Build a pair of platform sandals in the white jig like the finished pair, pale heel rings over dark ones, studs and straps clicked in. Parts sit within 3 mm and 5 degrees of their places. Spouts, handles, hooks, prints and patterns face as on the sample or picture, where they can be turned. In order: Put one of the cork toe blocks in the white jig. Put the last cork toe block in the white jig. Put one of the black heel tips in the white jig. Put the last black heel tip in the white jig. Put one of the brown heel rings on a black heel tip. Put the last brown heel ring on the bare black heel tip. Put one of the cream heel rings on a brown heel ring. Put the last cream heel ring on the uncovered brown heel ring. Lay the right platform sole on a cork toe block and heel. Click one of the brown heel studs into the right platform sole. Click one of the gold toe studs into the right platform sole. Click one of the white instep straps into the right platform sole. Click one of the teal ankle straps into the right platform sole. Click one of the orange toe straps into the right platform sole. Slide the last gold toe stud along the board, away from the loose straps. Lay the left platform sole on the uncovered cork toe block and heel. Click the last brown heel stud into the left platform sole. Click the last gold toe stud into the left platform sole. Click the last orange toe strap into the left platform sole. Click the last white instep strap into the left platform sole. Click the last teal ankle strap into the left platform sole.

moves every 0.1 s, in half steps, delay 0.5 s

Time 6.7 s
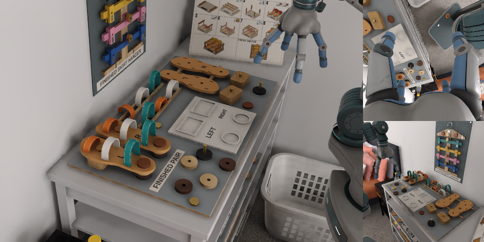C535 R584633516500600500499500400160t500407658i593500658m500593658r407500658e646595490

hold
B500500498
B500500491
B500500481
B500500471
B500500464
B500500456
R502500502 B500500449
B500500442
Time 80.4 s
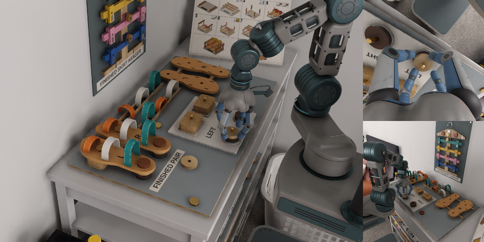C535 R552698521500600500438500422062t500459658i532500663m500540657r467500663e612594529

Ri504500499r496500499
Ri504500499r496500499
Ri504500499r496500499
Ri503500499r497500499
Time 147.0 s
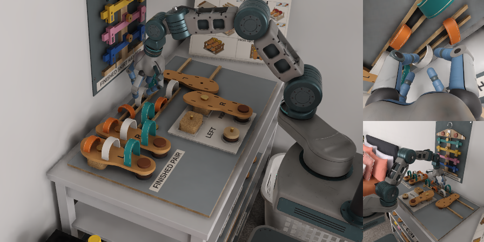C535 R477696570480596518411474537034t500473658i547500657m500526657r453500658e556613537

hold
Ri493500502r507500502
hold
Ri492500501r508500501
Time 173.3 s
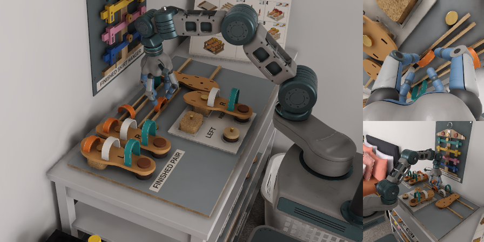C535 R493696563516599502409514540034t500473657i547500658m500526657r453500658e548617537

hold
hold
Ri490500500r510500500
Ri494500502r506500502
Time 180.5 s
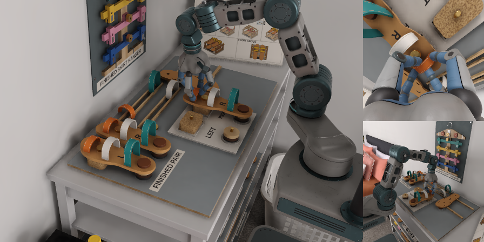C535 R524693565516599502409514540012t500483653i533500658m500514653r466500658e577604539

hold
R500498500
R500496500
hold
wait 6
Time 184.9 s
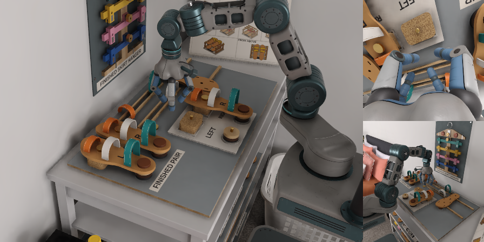C535 R502689544505600502400506498034t500474658i547500658m500527658r453500657e568605532

R496520494
hold
hold
Rt500511500i490500500m500494501r509500501
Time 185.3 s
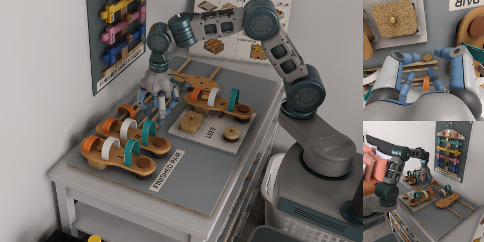C535 R491696534501600501403501476034t500474658i547500658m500527658r453500657e560609529

Ri494500502r506500502
Ri494500502m500493500r506500502
Ri494500502m500493499r506500502
Ri494500502r506500502
Ri493500501r506500502
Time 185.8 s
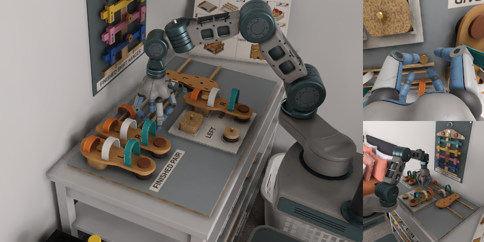C535 R490700533500600500403500474034t500474658i547500658m500527658r453500657e558611529

Ri491500500r508500500
Ri490500499r510500499
Ri489500498r511500498
Ri489500498r511500498
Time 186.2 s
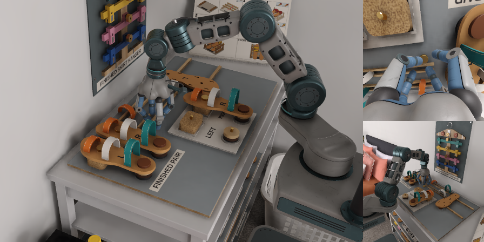C535 R490700533500600500403500475015t500484658i539500660m500519658r460500660e558611529

Ri490500498r511500498
Ri493500498r508500498
R500502500
R500510500
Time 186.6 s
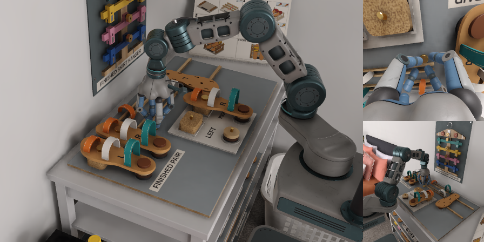C535 R490700533500600500403500475012t500485658i529500661m500516657r469500661e558611529

R500518500
R500522500
R500520500
R500516500
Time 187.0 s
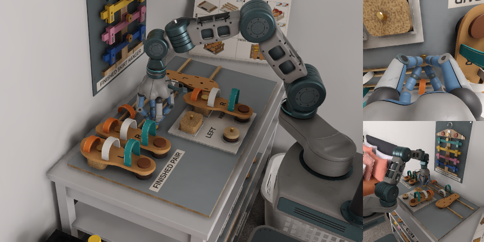C535 R490700533500600500403500475012t500485658i518500658m500516657r482500658e558611529

R500512500
R500508500
R500504498m500503502
R504504492t500499500m500505502
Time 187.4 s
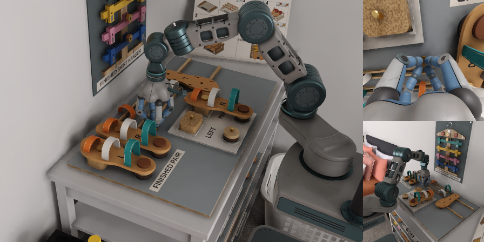C535 R490704533500600500403500475012t500485658i516500657m500516657r483500658e557612529

R507504484m500507503
R511504479t500498500i499500500m500507503
R511502477
R515502475t500497501i499500501m500501501r501500501
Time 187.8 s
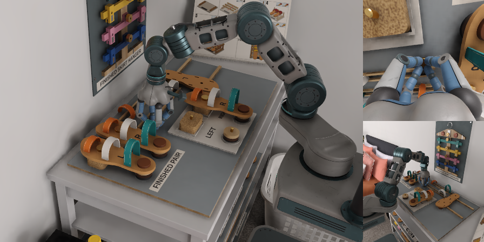C535 R490705533500600500403500475010t500485658i516500657m500514657r484500657e556612529

R516502473
R524502470t500501501i501500501m500495498r501500500
R530504468t500502500i502500500r501500499
R536504470i503500499r502500498
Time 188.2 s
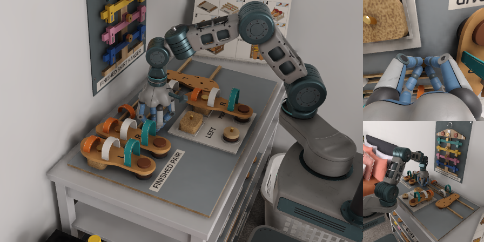C535 R491705530500600500403500475015t500485657i516500657m500519659r484500657e557611528

R539504476t500502499i504500499m500497498r502500498
R539502478t500503498m500495497r502500498
R541502478i501500500m500494496
R541502478
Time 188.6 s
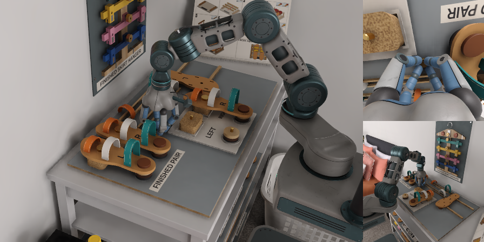C535 R494705525499600500403500475018t500482658i515500658m500520660r484500658e560609526

R541502478t500498501i497500500m500502501r498500502
R539502478t500497502m500502502r499500502
R539502478t500496503m500501502r500500502
R541502476m500500502
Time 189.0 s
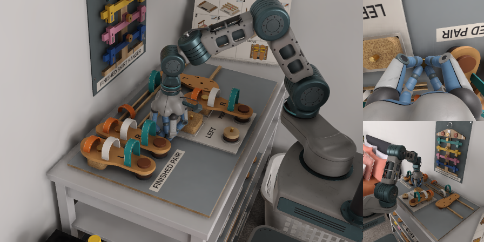C535 R502705520500600500403500475013t500484657i518500657m500516658r485500656e566606524

R538504474t500501500i500500501r499500502
R534504470r498500502
R532506466
R526506460t500501499m500501499r498500499
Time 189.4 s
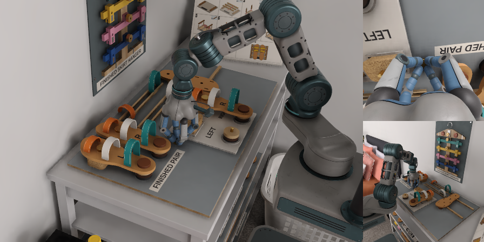C535 R510705515499600500403499475012t500484657i517500657m500516657r485500657e572603523

R521506457m500504499r496500499
R515506455m500506499r495500499
R511504455m500506500r496500500
R510504459m500502501r499500501
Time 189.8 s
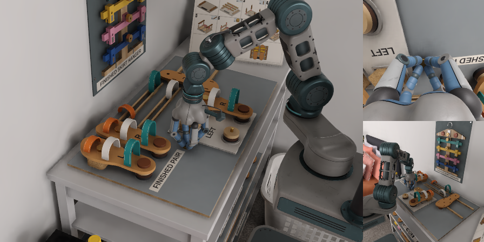C535 R518705509499600500403499475013t500483659i516500658m500515658r485500658e579600521

R508502463m500498500r503500501
R505502478m500496500r506500500
R501500490r506500500
R500486496r507500500
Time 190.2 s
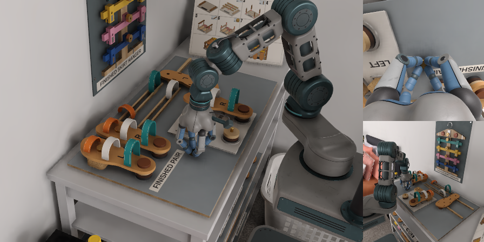C535 R522705501499600501403500475014t500484658i516500658m500517657r482500657e580600519

R500470498r505500500
R500460500m500499500r499500500
R500464502r496500500
R500478500r495500500
